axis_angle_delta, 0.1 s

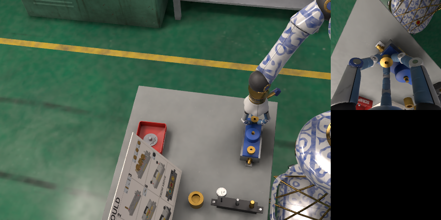R 382 -82 70, 0 0 -100, -19 98 0, 23, tips 0 -19 146, 19 11 146, -14 10 146. Base. Camera 417 793 1558, 17 -50 -85, -98 -19 -9

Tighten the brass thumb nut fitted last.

position: 0.0 -0.1 0.1; rotation: -0.01 0.01 -1.00 27.0; gripper: 0.8; thumb: 0.0 1.3 -0.6; index: -1.4 -0.9 -0.8; middle: 1.4 -1.2 -0.9
base: 0.0 0.0 0.0
